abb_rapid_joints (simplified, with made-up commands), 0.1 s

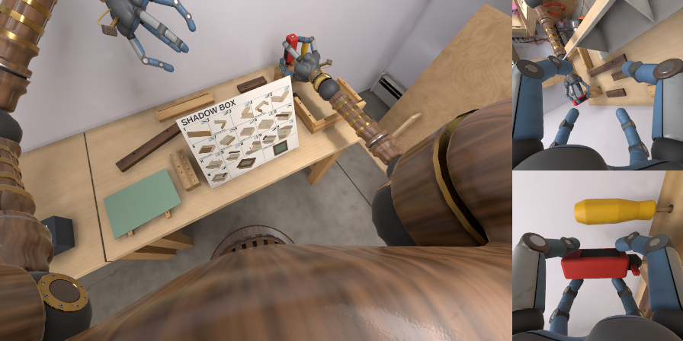R joints 74 46 -88 90 3 -2 -90, 895 -400 168, 97 24 0, -17 70 -69, 86, tips 0 -53 179, 53 0 179, 0 53 179, -53 0 178. L joints 35 78 -64 81 114 -93 -16, 725 56 367, -24 -66 -71, -49 71 -50, 114, tips 0 66 179, 67 0 179, 0 -67 179, -66 0 178. Torso joints 320. Base. Camera 96 -17 742, 40 -11 -91, -26 -97 0
T_ROB_R: MoveAbsJ [74.2,46.4,-88.2,90.2,2.6,-1.6,-90.1], v10, fine, tool0;
T_ROB_R: g_MoveTo 86.4;
T_ROB_R: Set_thumb [0.0,-53.1,178.8];
T_ROB_R: Set_index [52.9,0.0,178.6];
T_ROB_R: Set_middle [0.2,52.9,178.6];
T_ROB_R: Set_ring [-52.7,-0.5,178.4];
T_ROB_L: MoveAbsJ [34.7,78.2,-64.4,80.6,114.4,-92.7,-16.0], v10, fine, tool0;
T_ROB_L: g_MoveTo 114.1;
T_ROB_L: Set_thumb [0.0,66.5,179.0];
T_ROB_L: Set_index [66.9,-0.2,179.1];
T_ROB_L: Set_middle [0.0,-67.2,178.6];
T_ROB_L: Set_ring [-65.8,0.1,178.3];
Set_torso [319.9];
Set_base [0.0,0.0,0.0];

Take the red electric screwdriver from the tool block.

T_ROB_R: MoveAbsJ [73.5,46.1,-87.6,89.9,2.4,-1.9,-90.1], v40, fine, tool0;
T_ROB_R: g_MoveTo 86.0;
T_ROB_R: Set_thumb [0.0,-53.2,178.1];
T_ROB_R: Set_index [53.0,0.0,178.5];
T_ROB_R: Set_middle [0.2,53.0,178.6];
T_ROB_R: Set_ring [-52.8,-0.5,178.4];
T_ROB_L: g_MoveTo 113.7;
T_ROB_L: Set_thumb [0.0,66.1,179.1];
T_ROB_L: Set_index [66.7,-0.3,179.0];
T_ROB_L: Set_middle [0.2,-66.8,178.6];
T_ROB_L: Set_ring [-66.7,0.2,178.3];
Set_base [0.0,0.2,0.0];
